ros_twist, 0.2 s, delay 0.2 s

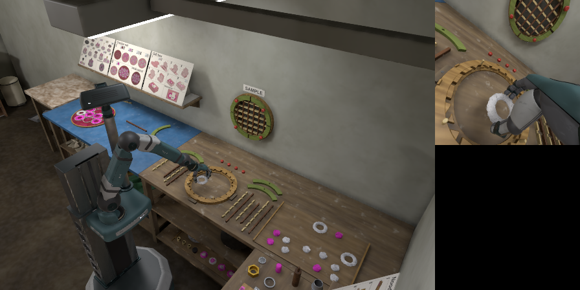R 216 523 100, 0 0 -100, 31 95 0, 66, tips 15 7 124, 24 88 126, 7 88 125. Base. Camera 1198 -519 1393, -51 62 -59, 78 63 -1

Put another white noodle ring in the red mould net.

twist: {linear: {x: 0.000, y: 0.000, z: 0.000}, angular: {x: 0.00, y: 0.00, z: 0.00}}
gripper: {position: 0.051}
thumb: {thumb_x: 0.000, thumb_y: 0.000, thumb_z: 0.000}
index: {index_x: 0.000, index_y: 0.000, index_z: 0.000}
middle: {middle_x: 0.000, middle_y: 0.000, middle_z: 0.000}
cmd_vel: {linear: {x: -0.286, y: 0.000}, angular: {z: -0.01}}
